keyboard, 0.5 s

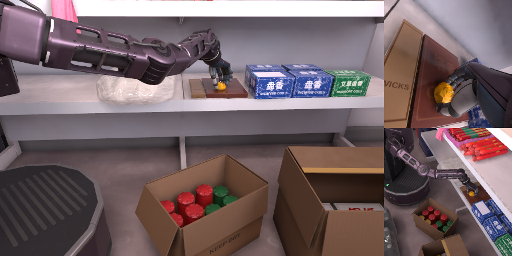R 102 286 933, 18 98 -3, 46 -6 89, 38, tips 13 16 104, 17 67 105, 3 67 105, -10 61 102, -23 62 92. Camera 765, 0 45 90, 100 0 0

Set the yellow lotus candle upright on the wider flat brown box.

> z5 thumb -1 -17 2 index 1 13 1 middle 0 9 1 ring 0 4 0 little 0 4 0
